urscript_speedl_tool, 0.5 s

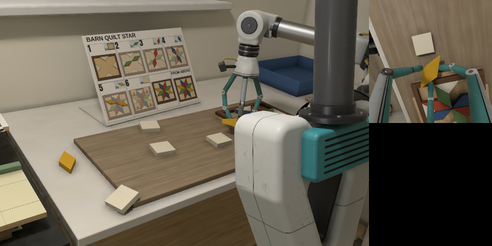R 203 465 1071, -1 100 -6, 15 6 99, 45, tips 0 -28 199, 26 15 199, -25 15 199. Base. Camera 1316, 3 41 91, 100 -7 0

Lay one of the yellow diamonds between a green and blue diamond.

speedl(in_tool([-0.054, 0.164, 0.011, 0.04, 0.00, -0.55]), a=5)
rq_move(211)
set_thumb([0.000, 0.000, 0.000])
set_index([0.000, 0.000, 0.000])
set_middle([0.000, 0.000, 0.000])
set_base([0.000, 0.000, 0.000])
